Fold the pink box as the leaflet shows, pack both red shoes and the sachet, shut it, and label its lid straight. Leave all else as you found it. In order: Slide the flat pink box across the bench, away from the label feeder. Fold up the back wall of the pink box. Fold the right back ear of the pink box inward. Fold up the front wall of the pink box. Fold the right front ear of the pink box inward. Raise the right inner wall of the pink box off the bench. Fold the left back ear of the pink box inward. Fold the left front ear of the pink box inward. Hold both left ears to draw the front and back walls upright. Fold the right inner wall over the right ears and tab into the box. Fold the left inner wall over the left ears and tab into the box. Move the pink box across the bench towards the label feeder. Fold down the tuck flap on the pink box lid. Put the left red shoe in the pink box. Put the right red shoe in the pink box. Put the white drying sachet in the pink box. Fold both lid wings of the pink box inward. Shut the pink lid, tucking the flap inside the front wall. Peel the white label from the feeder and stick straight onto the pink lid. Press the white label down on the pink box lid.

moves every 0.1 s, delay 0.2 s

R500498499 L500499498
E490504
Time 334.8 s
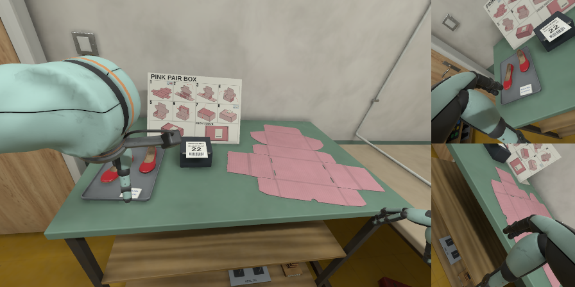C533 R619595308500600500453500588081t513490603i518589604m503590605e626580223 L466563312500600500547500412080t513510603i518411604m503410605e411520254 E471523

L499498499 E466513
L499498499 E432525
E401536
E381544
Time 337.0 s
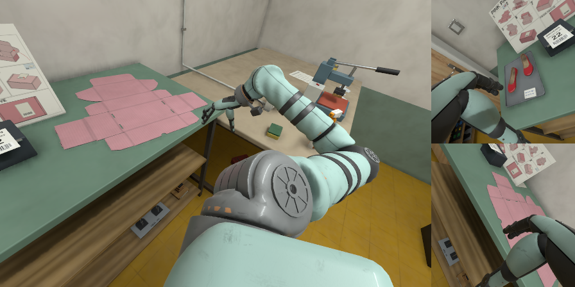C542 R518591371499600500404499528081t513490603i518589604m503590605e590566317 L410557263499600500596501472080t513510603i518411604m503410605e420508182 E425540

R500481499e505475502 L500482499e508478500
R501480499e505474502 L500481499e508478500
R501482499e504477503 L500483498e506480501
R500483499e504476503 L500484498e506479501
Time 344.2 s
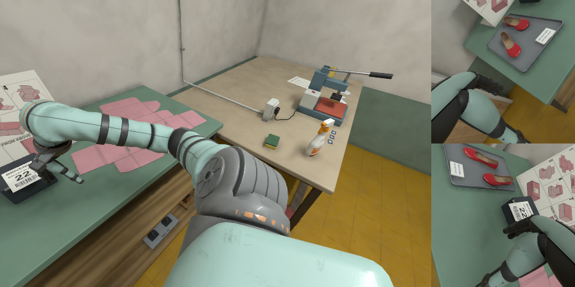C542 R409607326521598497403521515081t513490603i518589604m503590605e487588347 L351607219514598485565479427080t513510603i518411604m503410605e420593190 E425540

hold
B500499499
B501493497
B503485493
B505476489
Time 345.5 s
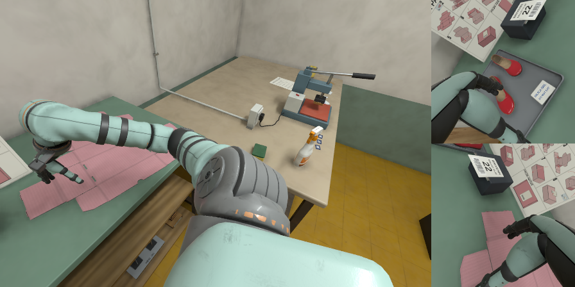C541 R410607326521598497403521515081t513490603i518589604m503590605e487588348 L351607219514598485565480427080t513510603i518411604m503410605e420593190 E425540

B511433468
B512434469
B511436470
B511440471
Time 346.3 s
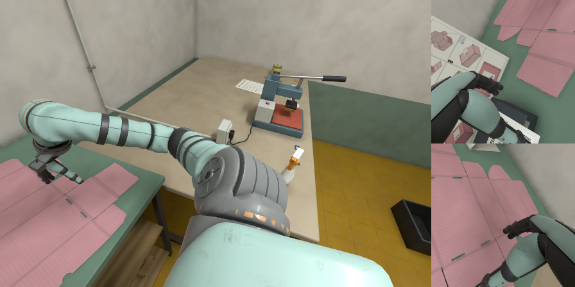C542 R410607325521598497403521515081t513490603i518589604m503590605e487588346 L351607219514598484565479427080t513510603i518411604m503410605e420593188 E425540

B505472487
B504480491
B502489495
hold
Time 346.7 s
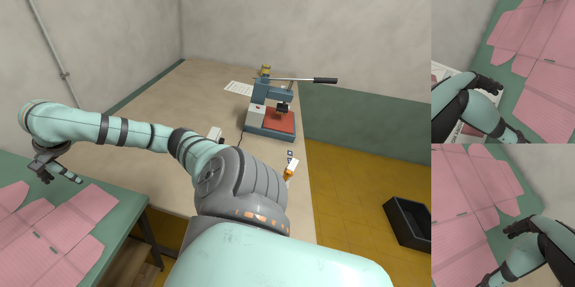C542 R409607325521598496403521515081t513490603i518589604m503590605e487588346 L351607218514598484565479427080t513510603i518411604m503410605e420593188 E425540

hold
hold
hold
hold
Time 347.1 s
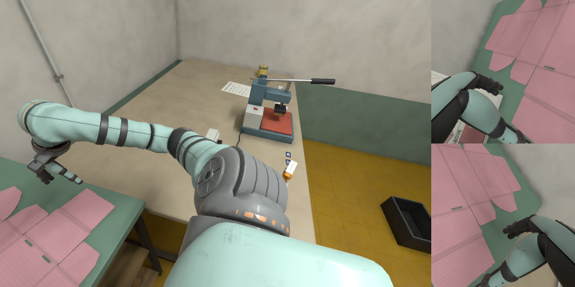C542 R409607325521598497403521515081t513490603i518589604m503590605e487588347 L351607218514598485565479427080t513510603i518411604m503410605e420593189 E425540

hold
hold
hold
hold
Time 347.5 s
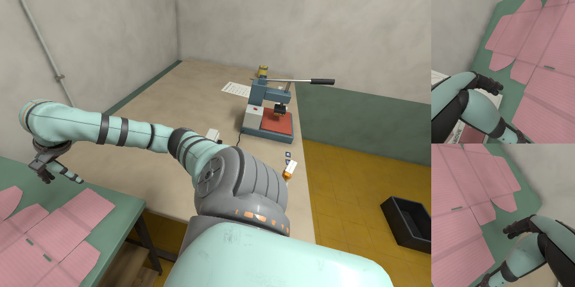C542 R409607326521598497403521515081t513490603i518589604m503590605e487588347 L351607219514598484565479427080t513510603i518411604m503410605e420593189 E425540

E505500
E523502
E551506
E584510
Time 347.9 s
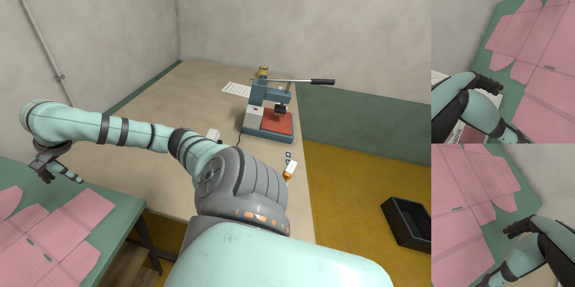C542 R410607326521598497403521515081t513490603i518589604m503590605e487588348 L351607220514598485565479427080t513510603i518411604m503410605e420593190 E426540

E613514
E635516
E649518
E654518
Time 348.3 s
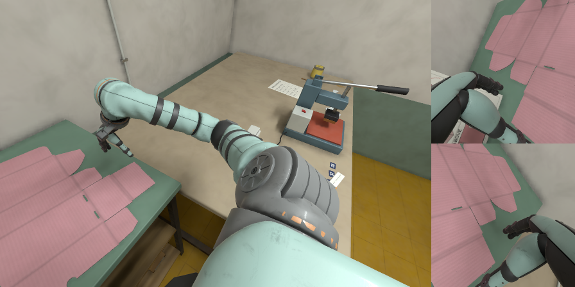C546 R453606354518598489416521550081t513490603i518589604m503590605e533587344 L359605277507598481532479408080t513510603i518411604m503410605e411592224 E448543

E648518
E633516
E609513
E579509
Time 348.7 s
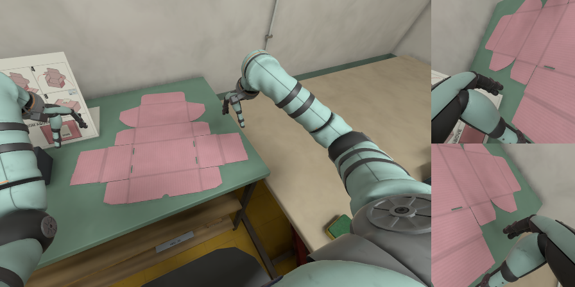C551 R531604360509598481458521588081t513490603i518589604m503590605e592585308 L410603349495598480476479405080t513510603i518411604m503410605e424590275 E481547

E545505
hold
hold
hold
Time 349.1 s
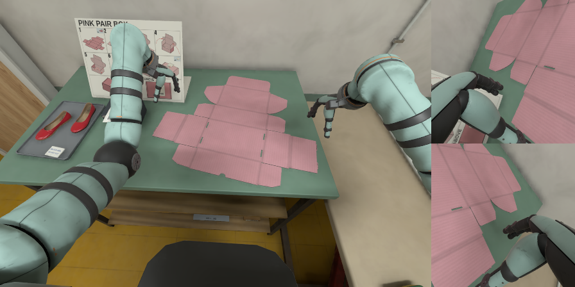C554 R579603339501598479495521598081t513490603i518589604m503590605e616584267 L463602376488598484441479422080t513510603i518411604m503410605e448589302 E504549

hold
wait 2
R501524508 L501524506e482502500
R503549516 L503550514e474503499
R502554517 L501556515e485502500
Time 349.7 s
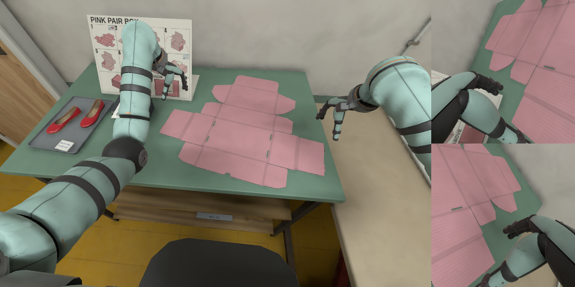C555 R582603337500598479498521598081t513490603i518589604m503590605e616584265 L467602377487598484439479423080t513510603i518411604m503410605e450589304 E506550

R501547514501499499500 L500549512
R501534508 L501535507
R501522502 L500522502
R500517499 L500516499
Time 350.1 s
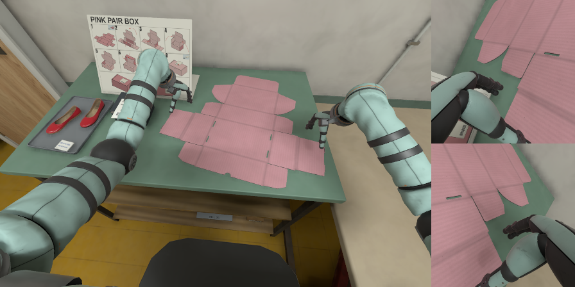C555 R584626345501598479497521598081t513490603i518589604m503590605e608596263 L469627383487598483439479424080t513510603i518411604m503410605e443590303 E506550

R500514499 L499514498
R499507500 L499508499
L499502499
R499501499
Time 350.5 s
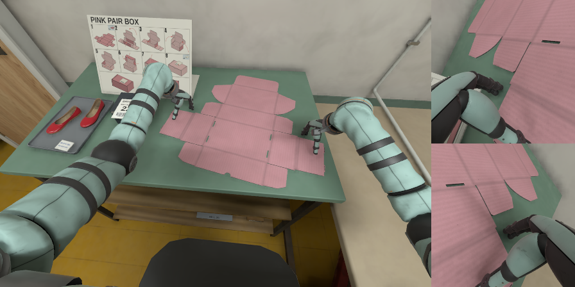C555 R584634346501598479497521598081t513490603i518589604m503590605e607598262 L469634384487598484439479424080t513510603i518411604m503411605e443590303 E506550

hold
hold
R498499496 L498500496
R497498492 L497498491
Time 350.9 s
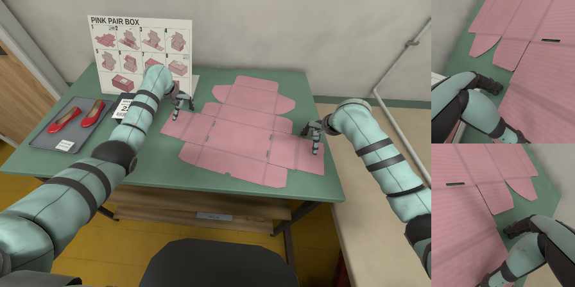C554 R584634346501598480497520598081t513490603i518589604m503589605e606598263 L469634384488598485439481423080t513510603i518411604m504411605e443591304 E506550

R497498487499498501500 L496498480499498500500m500500501
R497498482499497500500m501499501 L494499469499496500500
R497498480499497500500 L494499465499496501500e486526476
R498498480499496500500 L494499464499497501500m500502500e484522477
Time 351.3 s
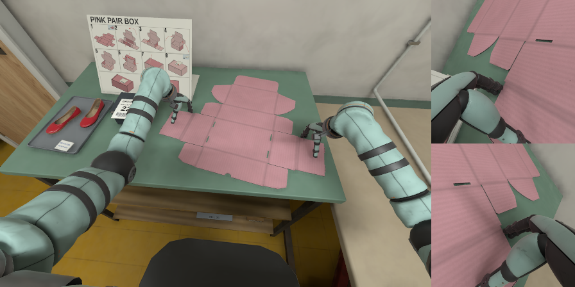C555 R583634342501598480495520598081t513490603i518589604m503591605e608599259 L467634378488598484440481422080t513510603i518410604m503409605e441596299 E506550

R498499481499496500500m500499500 L494499465499497500500m500502500
R497499481499496500500 L494499466499496500500m500502500
R497499481500496500500 L494499466498496500500
R498499481500497500500 L494499465498497500500
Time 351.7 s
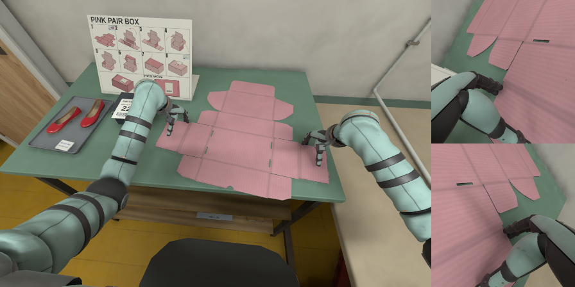C555 R582634334502598480490521597081t513490603i518589604m504590605e611599254 L465634363489598484445481419080t513510603i518411604m503410605e436607288 E506550

R498499481499497500500 L494499466499497500500e493514476
R497499481499496500500m500499500 L494500466499496500500m501502500e484511477
R497499481500496500500 L494500466499496500500e485509477
R498499481500497500500 L494499467499497500500
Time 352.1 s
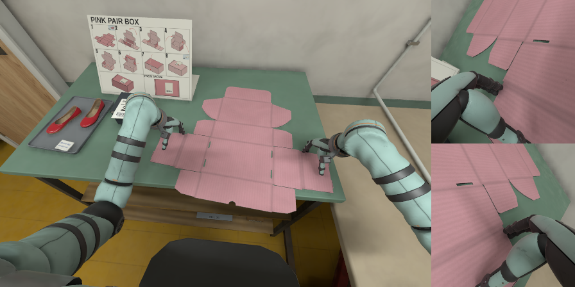C554 R581634325504598480484520597081t513490603i518590604m504590605e614600246 L462634347490598483450480416080t513510603i518411604m503410605e431616274 E506550

R498499481499497500500i500499500 L495499467499497500500
R498499481499496500500 L495500466499496500500m500501501
R498499481500496500500m500499500 L495500466499496500500
R497499483500497500500e502501487 L495500469499497500500
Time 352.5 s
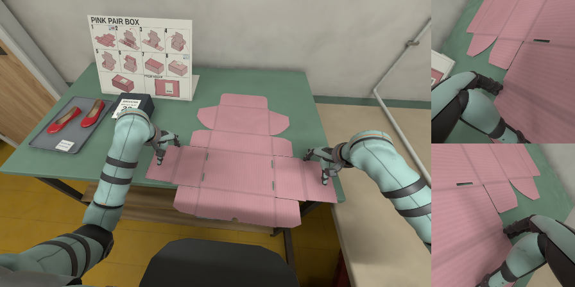C554 R580634318505598480480520596081t513490603i518589604m504590605e616599241 L461634334491598482454480413080t513510603i518411604m504411605e428620265 E506550

R498499489499498500500e500502493 L496500481i500501500
R499495497 L498496495
R500478505 L499479505
R501463510 L500464510i500499500
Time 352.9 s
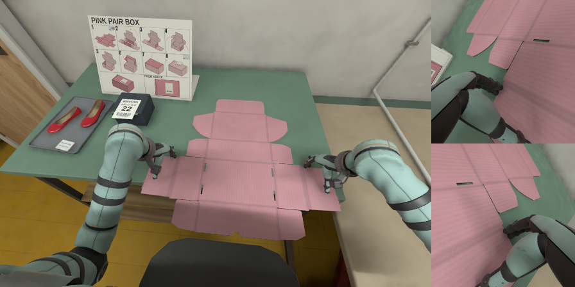C554 R580634312506598480476521595081t513490603i518589604m504590605e617599236 L459634324492598482457480412080t513510603i518411604m504410606e427623255 E506550

R500473507 L500473507m500499499e499493523
R499489501 L500489501
L499497498
hold
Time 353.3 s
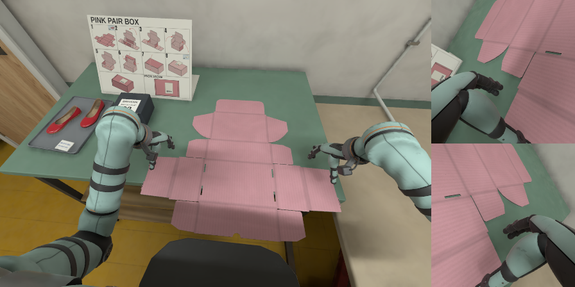C555 R580623315506598480476521595081t513490603i518589604m504589605e621594241 L459623326491598481457479412080t513510603i518410604m504411605e428620262 E506550

hold
hold
L500500500
L501500500
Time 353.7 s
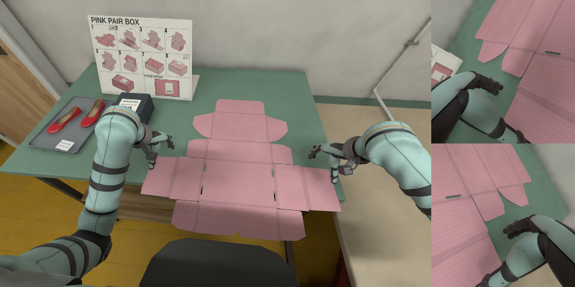C554 R580623315506598480476521595081t513490603i518589604m504589605e621593241 L459623327491598481457479412080t513510603i518411604m504410605e428620263 E506550

R499498499
hold
hold
B499500500
B490499500
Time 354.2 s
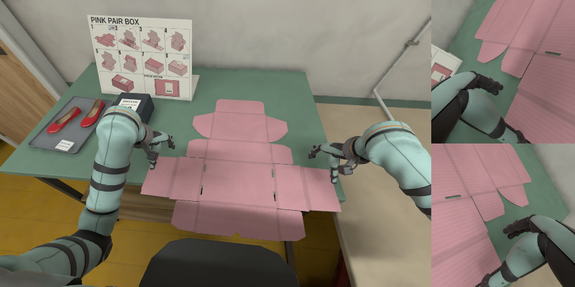C554 R580623315506598480476521595081t513490603i518589604m504589605e621593241 L459623327491598481457479412080t513510603i518411604m504410605e428620263 E506550

B476497501
B464496502
B461496502
B468496501
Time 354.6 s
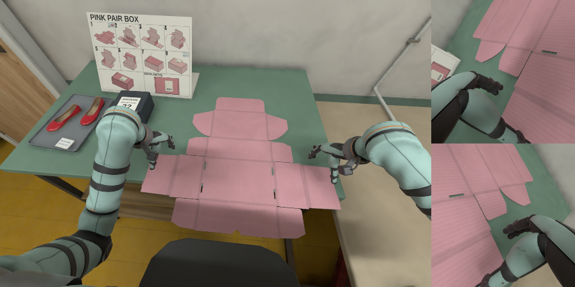C555 R580623313506598479476522594081t513490603i518589604m504589605e621593237 L459624325492598480457479412080t513510603i518411604m504410605e428620259 E506550

B483498501
Rm500501500
L499504511
hold
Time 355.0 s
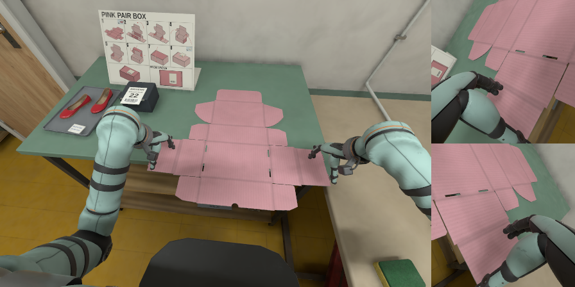C554 R580622317506598481476520595081t513490603i518589604m504589605e621594246 L459623329492598482457481412080t513510603i518411604m504410605e428620268 E506550

hold
hold
hold
hold
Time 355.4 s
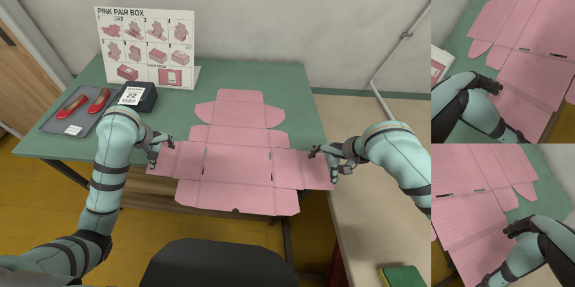C555 R580623314506598479476522595081t513490603i518589604m504590605e621593239 L459624326491598481457479412080t513510603i518411604m504410605e428620261 E506550

hold
hold
R500500511497504511500 L524499495510504505500
R501501521494508522500 L549499489519508509500
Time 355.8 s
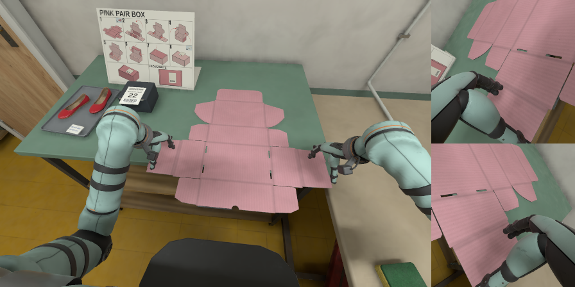C554 R580623315505598480476521595081t513490603i518589604m504590605e621593242 L459623327491598481457479412080t513510603i518411604m504410605e428620264 E506550

R503502524494510526500 L558499487522510510500
R503503525494510527500e487511512 L558500488523510511500e500499504
R502504526494510527500e485512514 L556501489523510511500e502496512
R501504526494510526500e485510516 L555502489522510510500e509495516
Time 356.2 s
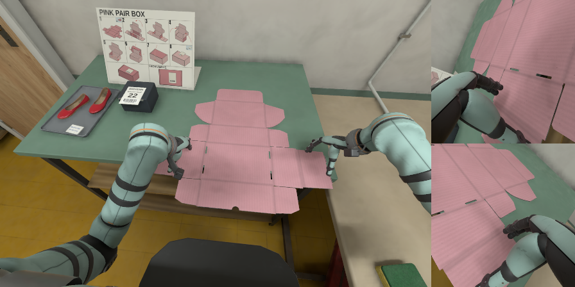C554 R579624323477594473479522595081t513490603i518589604m504590605e619595245 L476624324480598505450494413080t513510603i518411604m504410605e432622260 E506550

R500504525494510525500e484508518 L555502489522510509500e516494519
R500504524494509526500e483507520 L555503489522510510500e521493521
R500504524494510526500e482505522 L552506489520510509500e524492520
R500505524493510525500e481503524 L545509491518509508500e523492517
